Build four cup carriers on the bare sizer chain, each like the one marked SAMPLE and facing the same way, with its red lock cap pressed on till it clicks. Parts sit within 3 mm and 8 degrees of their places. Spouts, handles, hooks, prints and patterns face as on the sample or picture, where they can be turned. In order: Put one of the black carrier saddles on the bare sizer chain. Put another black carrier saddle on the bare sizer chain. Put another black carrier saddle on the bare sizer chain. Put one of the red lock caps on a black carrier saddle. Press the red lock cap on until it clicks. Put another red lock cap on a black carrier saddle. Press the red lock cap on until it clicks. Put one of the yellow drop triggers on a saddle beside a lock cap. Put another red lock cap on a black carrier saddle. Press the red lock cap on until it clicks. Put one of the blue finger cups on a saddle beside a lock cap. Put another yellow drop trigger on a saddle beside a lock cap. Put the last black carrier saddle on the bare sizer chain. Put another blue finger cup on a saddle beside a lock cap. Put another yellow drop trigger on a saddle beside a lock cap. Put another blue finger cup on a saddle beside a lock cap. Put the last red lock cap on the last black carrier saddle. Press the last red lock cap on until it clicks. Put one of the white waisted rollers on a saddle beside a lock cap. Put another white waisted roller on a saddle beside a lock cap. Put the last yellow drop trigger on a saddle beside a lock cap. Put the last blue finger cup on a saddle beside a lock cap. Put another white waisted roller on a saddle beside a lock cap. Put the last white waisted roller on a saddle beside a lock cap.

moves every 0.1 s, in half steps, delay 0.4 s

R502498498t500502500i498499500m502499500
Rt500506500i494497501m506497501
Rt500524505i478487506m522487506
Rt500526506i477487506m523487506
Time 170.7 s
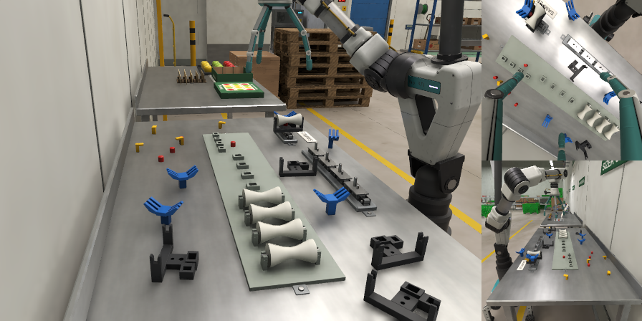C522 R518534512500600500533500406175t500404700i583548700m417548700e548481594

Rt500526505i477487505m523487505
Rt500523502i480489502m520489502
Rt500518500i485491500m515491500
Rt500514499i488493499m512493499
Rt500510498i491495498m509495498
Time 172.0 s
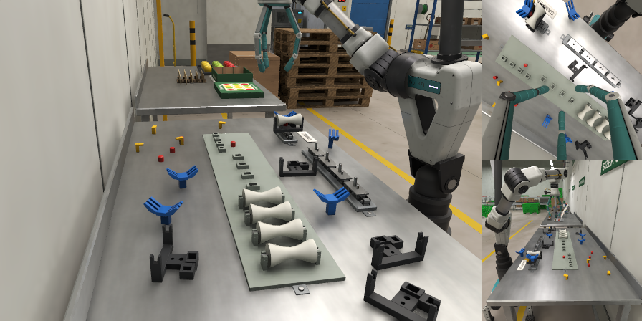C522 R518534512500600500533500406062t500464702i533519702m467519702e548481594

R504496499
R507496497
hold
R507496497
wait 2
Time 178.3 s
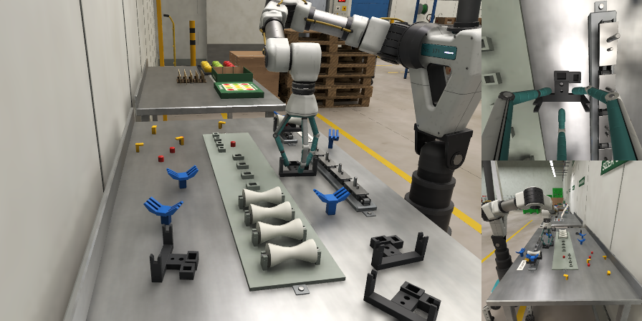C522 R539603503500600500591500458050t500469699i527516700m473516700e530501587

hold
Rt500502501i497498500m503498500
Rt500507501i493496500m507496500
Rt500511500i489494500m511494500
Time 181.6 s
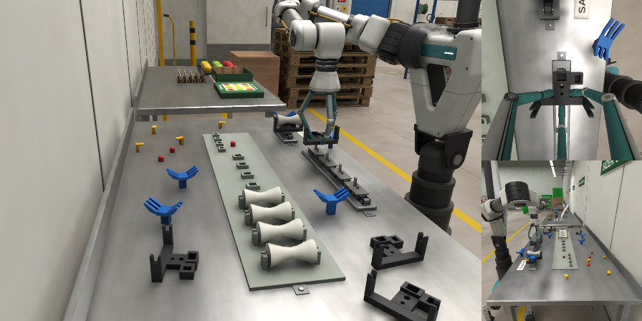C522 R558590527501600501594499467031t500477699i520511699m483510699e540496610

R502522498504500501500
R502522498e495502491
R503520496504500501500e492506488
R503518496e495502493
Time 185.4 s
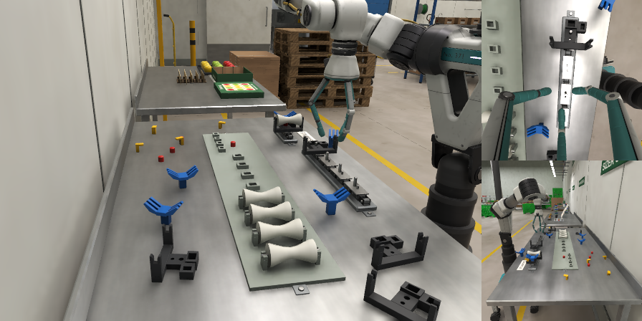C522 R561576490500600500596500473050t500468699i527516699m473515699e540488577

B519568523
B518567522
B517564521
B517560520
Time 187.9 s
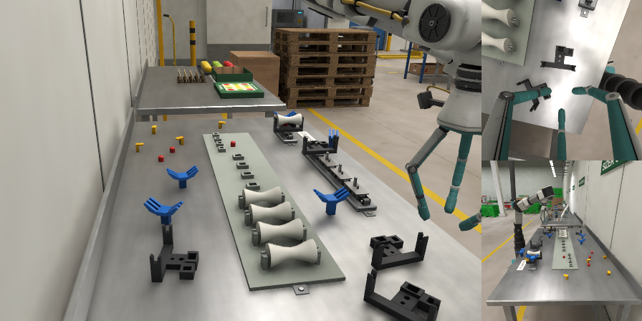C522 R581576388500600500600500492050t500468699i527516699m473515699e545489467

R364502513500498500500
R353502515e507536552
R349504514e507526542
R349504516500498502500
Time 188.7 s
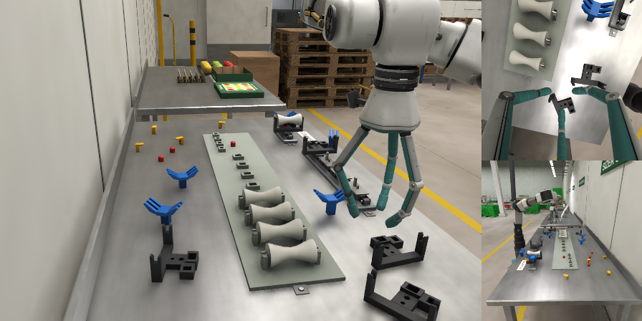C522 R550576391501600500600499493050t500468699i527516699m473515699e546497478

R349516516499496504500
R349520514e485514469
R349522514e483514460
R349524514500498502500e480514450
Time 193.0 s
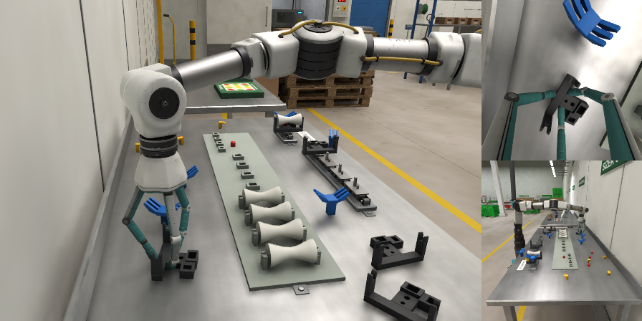C522 R465605398500600500600500497031t500480698i520510699m480511699e536517453

R601434607500456498500e556480642
R605444610500450498500
R608458612500444498500
R612472615500440498500
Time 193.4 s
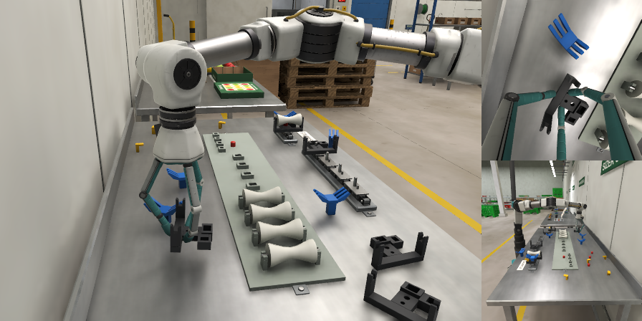C522 R473594407499600500600501507031t500480698i520510699m480511699e539511468

R611478617500436498500
R611482617500432498500
R611484617502430498500
R611488617502430498500
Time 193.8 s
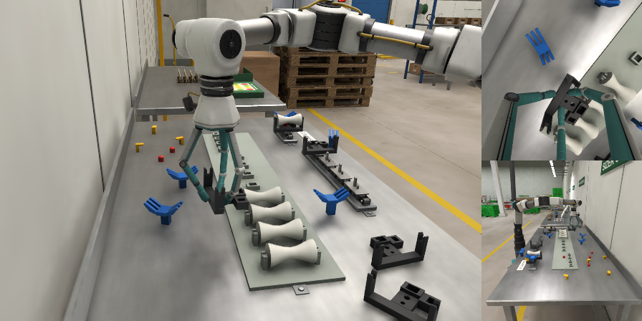C522 R489586425499600500595501532031t500480698i520510699m480511699e549509492

R611490617502430500500i488497497
R611492617500430500500e617590584
R611494617500430498500
R611498617500430498500i489496497e629580565
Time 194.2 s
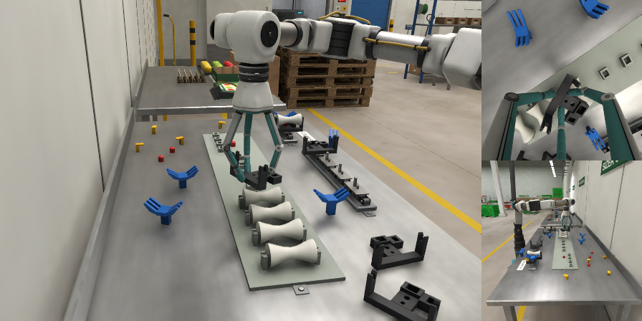C522 R506583443499600499577501563031t500480698i520510699m480511699e563517512

R611500617502432498500t500503500e641552563
R611502619502436498500e656518562
R611500619502440498500
R611500619502444498500
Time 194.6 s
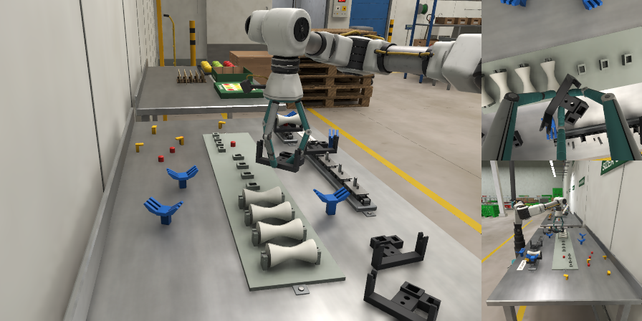C522 R522582462499600499548501587031t500480698i520511699m480511699e581530526

R611500619502448500500
R606504612502454500500
R598508602502462500500
R577520581502472498500m512496496
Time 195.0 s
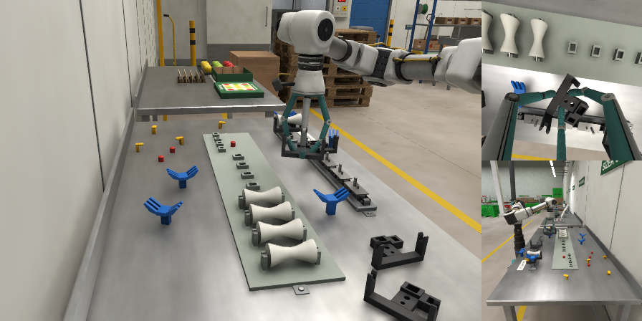C522 R539583480499600499515501599031t500480698i520510699m480511699e604537536

R552534554502482498500e607390505
R528536527e572386507
R514526513t500504499m511497497
hold
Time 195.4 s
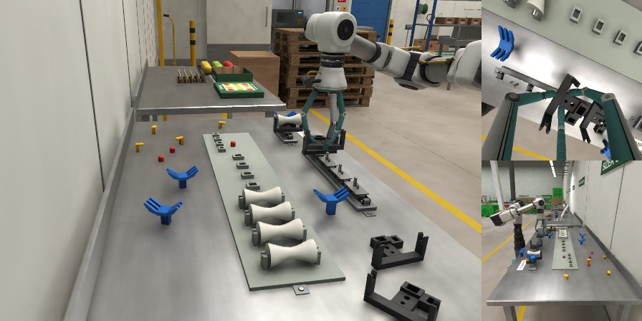C522 R556584498499600499489501599031t500480698i520510699m480511699e630540540

R502504500
hold
hold
hold
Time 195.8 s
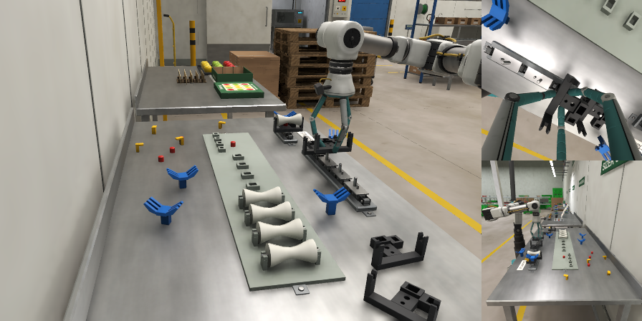C522 R562589505500600500481500598031t500480698i520510699m480510699e643528540

hold
hold
R499496496
hold
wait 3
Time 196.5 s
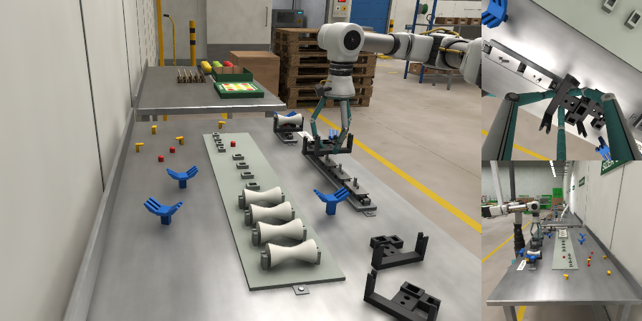C522 R562590505500600500482500598031t500480698i520510699m480511699e644526540

R501502496
R501504496m512497497
R503508496
R502508498
R502510498
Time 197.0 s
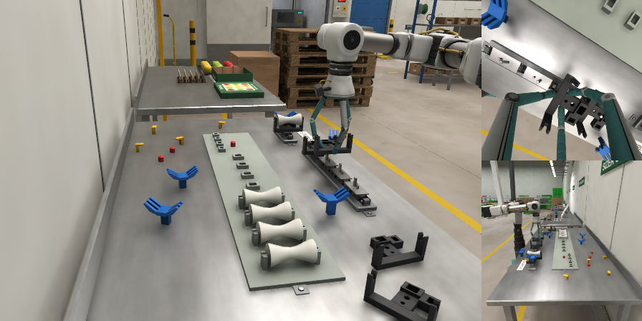C522 R562589505500600500482500598031t500480698i520510699m480511699e644526540

R502510498i488497497
R500514498
R500518498
R500520498
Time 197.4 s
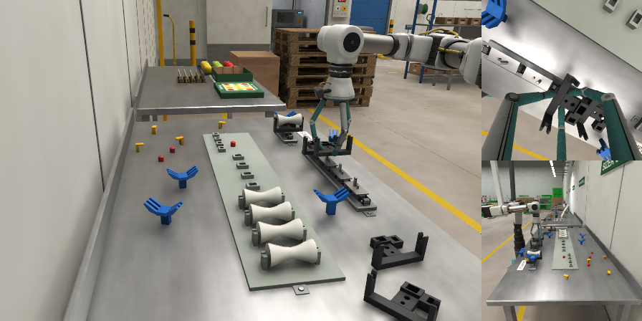C522 R562591505500600500482500598031t500480698i520510699m480511699e644526540

R500520498
R502520498t500503499
R502516498
R500510498m512496496
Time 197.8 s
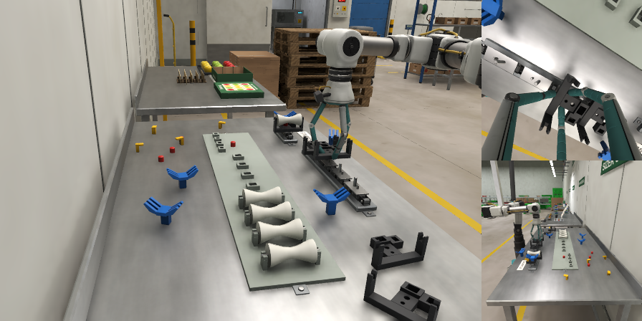C522 R562594505500600500482500598031t500480698i520511699m480511699e644526540

hold
hold
hold
Ri489496497
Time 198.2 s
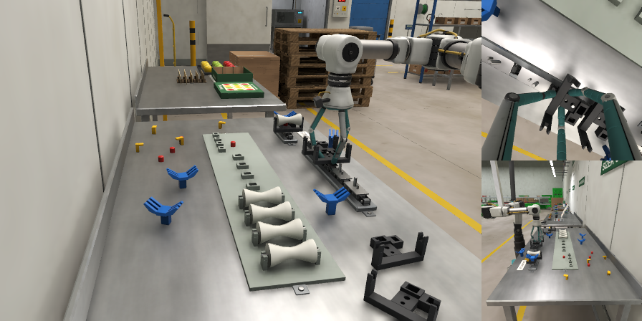C522 R562597505500600500482500598031t500480698i520511699m480511699e644526540

hold
Ri491497498m509498498
Rt500501500i497499499m503499499
Rt500499500i501500500m499500500
Rt500498500i501501500m499501500
R502494498t500498500i501501500m499501500
R502476498t500497500i502501500m498501500e496504499
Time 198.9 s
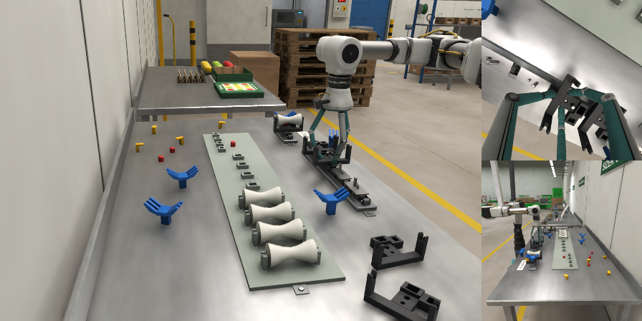C522 R562597505500600500482500598031t500480698i520511699m480511699e644527540

R503454496t500494500i505503500m495503500e498500502
R501424492500502500500t500493501i505503500e491492503
R501406484t500494501e481484503
R500416455500506500500m499501501e465484504
R500440421500510500500i500501500e448482505
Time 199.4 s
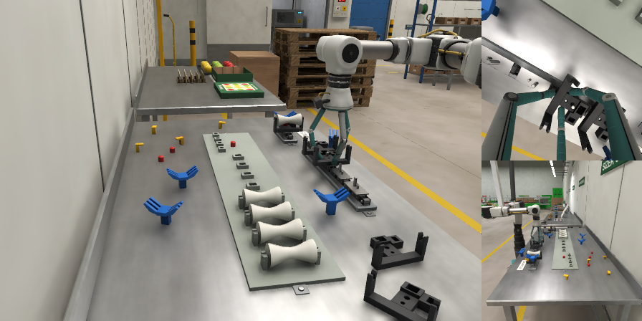C522 R562597505500600500482500598036t500477698i522512699m477512699e644527540

R500464386500516500500t500499500i500501500e430460504
R500480362500520500500e407454500
R500490348500526500500m500501500e385462496
R499496342500528500500e366478491
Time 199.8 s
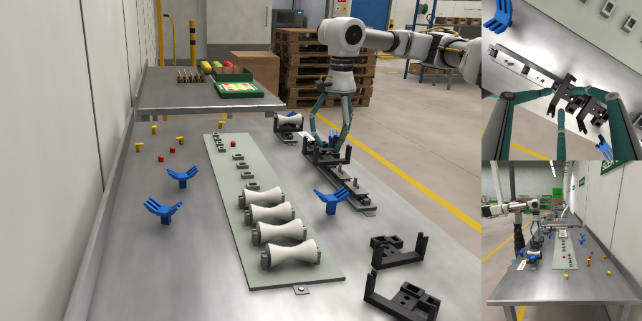C522 R562585503499600500483500598049t500470699i527515699m473515699e642525540

R501498342498532500500e351494480
R501500342498534500500
R501500342498536500500
R501502342498538500500
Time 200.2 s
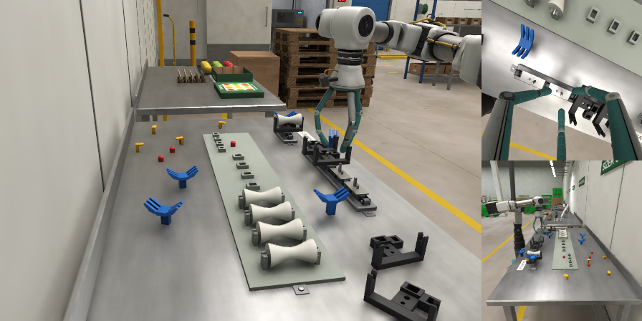C522 R561580484499600501492499600050t500469699i527516699m473515700e629519541

R503504342498540500500
R503506342498540500500
R504508340498540500500
R502510340498540500500e340528368
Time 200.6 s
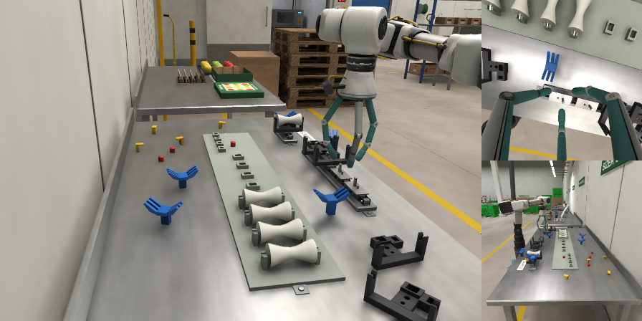C522 R561580460499600501510499600050t500469699i527516699m473516700e603518536

R504512340498540500500
R503512342500538502500
R503514344500536502500
R503516344500536502500
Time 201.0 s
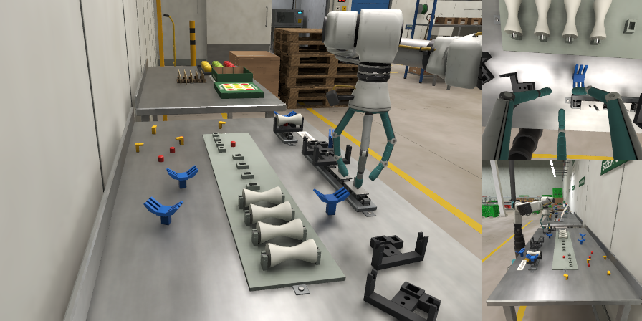C522 R561582435500600501530500595050t500469699i527516699m473516700e573522521

R503518344498534500500
R503518344498530500500
R505520346498526502500
R504522352498524502500
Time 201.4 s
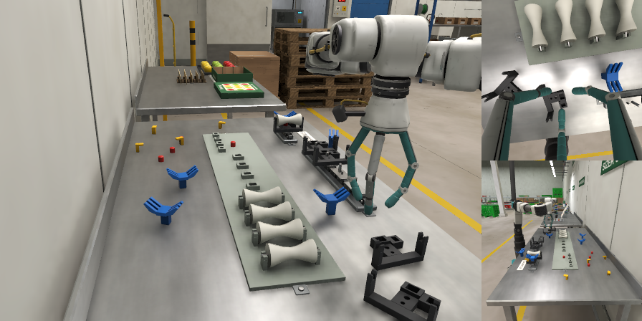C522 R560584411500600501549500587050t500469699i527516699m473516700e551525496

R505524379498518502500
R504524409498512502500
R503518448e495506459
R503510474
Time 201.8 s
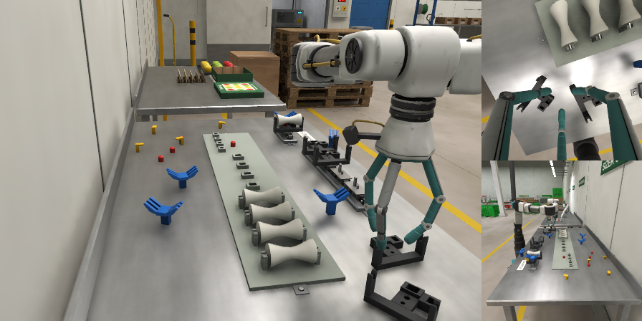C522 R560587386500600501563499578050t500469699i527516699m473516700e539529470

R502504490500502500500
hold
hold
hold
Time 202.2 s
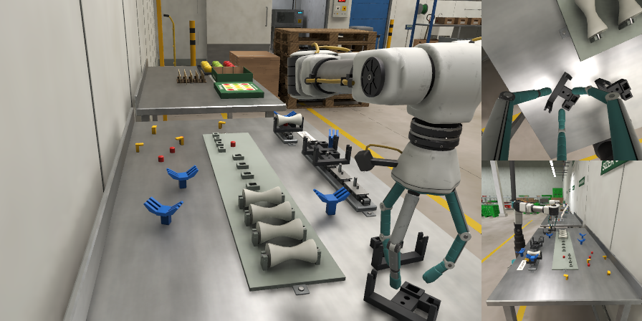C522 R560591370500600500569500572050t500469699i527516699m473516700e536531454

R504496501
hold
R504496501
R506496503
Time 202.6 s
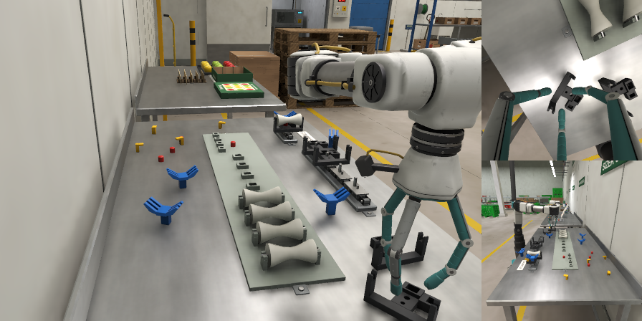C522 R560592369500600500570500572050t500469699i527516699m473516700e536531453

hold
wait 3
R504516501
R504536503
R504558503
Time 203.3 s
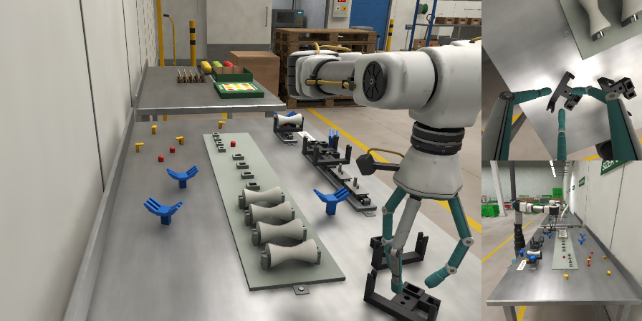C522 R561592369500600500570500572050t500469699i527516699m473516700e536530453

R502568502
R502562500
R502550500
hold
R502514500
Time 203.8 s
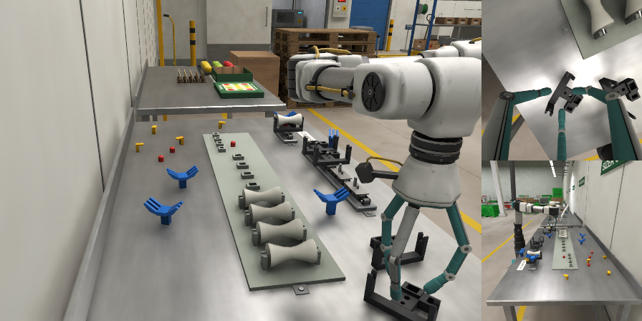C522 R561596370500600500570500572050t500469699i527516699m473516700e536533454

hold
hold
hold
hold
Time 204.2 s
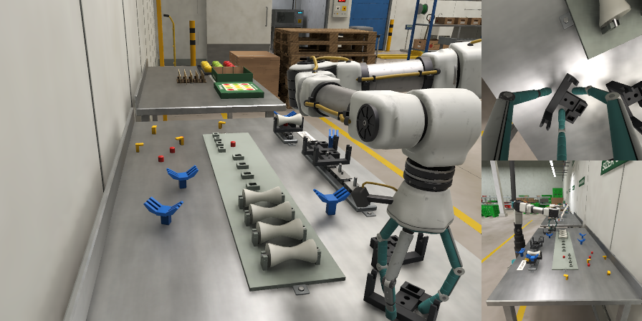C522 R561605370500600500570500572050t500469699i527516699m473516700e537537455

R504498499
Rt500505500i495497500m505497500
Rt500511500i491494500m510494500
Rt500511500i490494500m511494500
Rt500502500i499499500m502499499
Rt500501499i494498498m506497498
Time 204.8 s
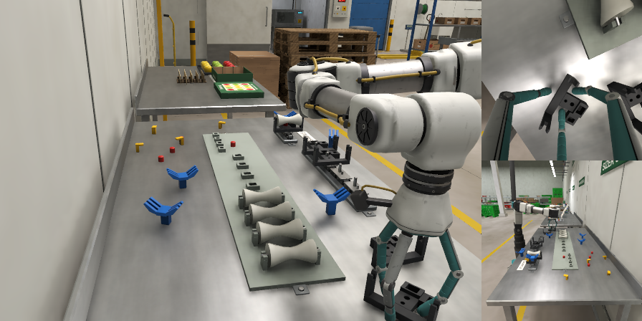C522 R561605370500600500570500572050t500469699i527516699m473516700e537537455

Rt500506498i489495496m511494496
R502488500t500507498i488494496m512493496
R501468504
R499442518500498500500m512495496
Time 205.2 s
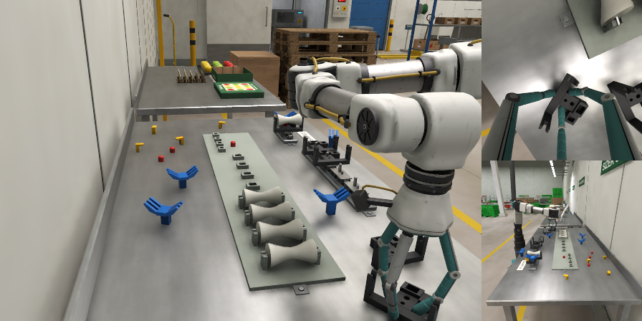C522 R561605370500600500570500572035t500477699i522512700m479512700e537537455

R496418544500494500500
R491408574500488500500
R489410600500482500500
R489426620500478500500e532460631
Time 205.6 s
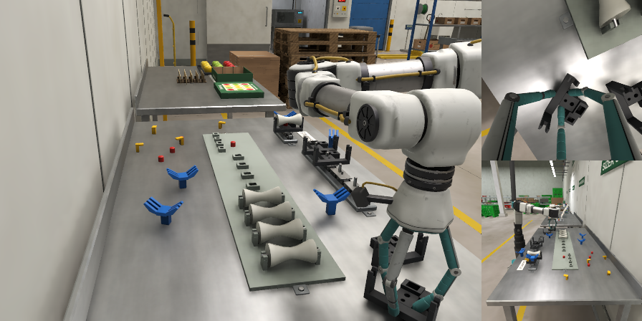C522 R561603370500600500570500572032t500479699i520511699m480510699e537537455

R491448632500472500500
R491464643500468500500
R495478647502464500500
R498484648502460500500
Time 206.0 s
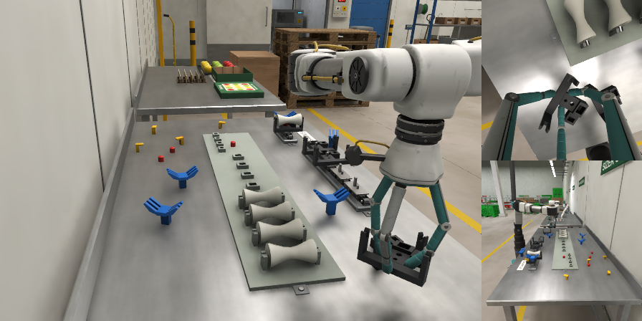C522 R559590381500600500565500576032t500479699i520510699m480510699e538531464

R500488648502458500500
R505490647502456500500
R509492648502456500500
R511494648502454500500
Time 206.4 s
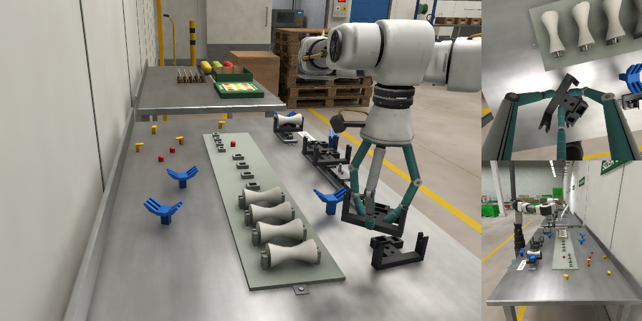C522 R557585403500600499551501586032t500479699i521510699m480510699e546527488

R515496649502454500500
R519498647502456500500e677476616
R521502648502458500500i488496497m512496497e687478602
R525506647502460498500e692482586
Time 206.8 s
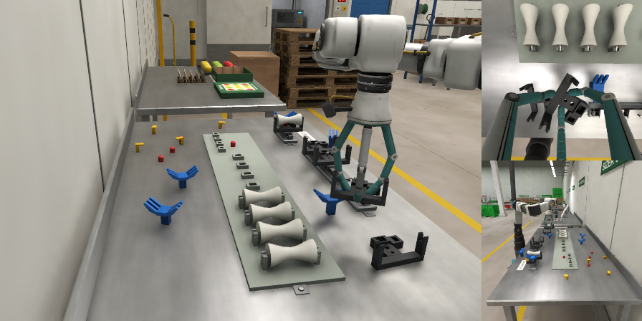C522 R557584427500600499530501595032t500479699i521510699m480510699e563524511

R527508645502462498500e693486568
R532510644502466500500e692490550
R532512640502470500500e686498537
R533514624502474500500
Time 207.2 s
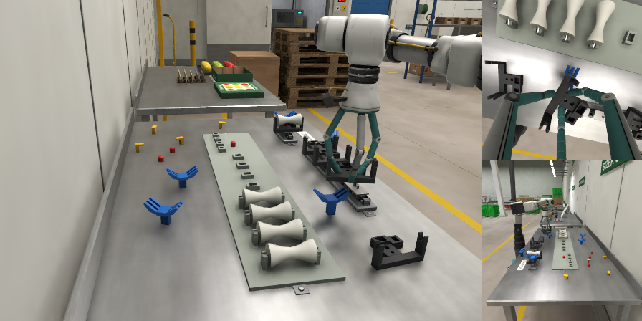C522 R559584450499600500507500600032t500479699i520510699m480511699e588520530

R528520596500482500500
R519518564500488500500
hold
hold
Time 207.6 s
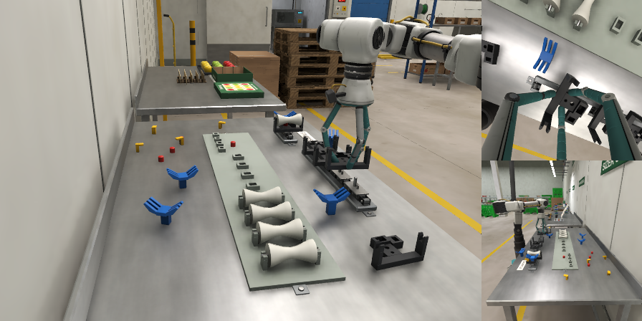C522 R563586473500600500489500599032t500479699i520511699m480511699e618518540

hold
hold
hold
hold
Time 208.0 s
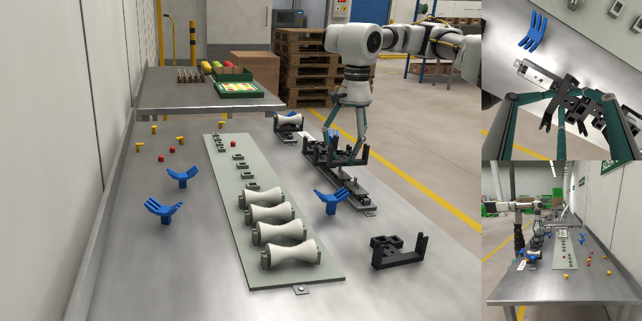C522 R566589483500600500482500598032t500479699i520511699m480511699e634518541

hold
R499498496
hold
Ri487497496m513496496
hold
R500498498
hold
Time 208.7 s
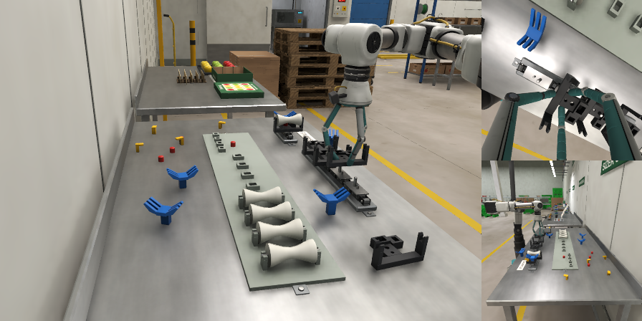C522 R566589483500600500482500598032t500479699i520511699m480511699e635518541

hold
R502500498500498500500
R503504496
R503506496
R502508498
R502508498
